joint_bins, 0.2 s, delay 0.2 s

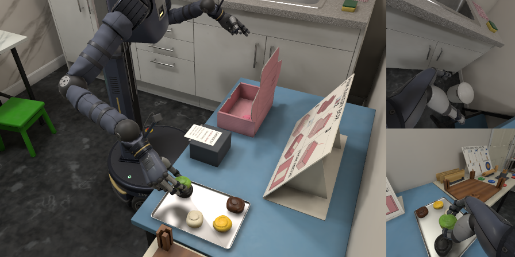R joints -44 40 51 95 56 -32 51, 333 -699 92, 64 14 -75, 32 -94 10, 34, tips 15 21 124, 23 70 125, 6 71 125, -10 40 63, -21 39 57. L joints -15 31 -3 139 3 -77 129, 454 275 133, 73 -46 -50, -26 -87 42, 96, tips 15 12 123, 24 -105 124, 6 -106 125, -10 -40 66, -22 -39 60. Torso joints 679. Base. Camera 515 -1378 890, -15 75 -64, 98 17 -3

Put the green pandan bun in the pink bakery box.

145 125 114 151 94 100 154 86 128 127 128 128 128 128 128 128 128 128 128 128 128 128 129 128 128 128 128 128 128 128 255 128 128 128 128 128 128 128 128 128 128 128 128 128 128 128 128 128 128 128
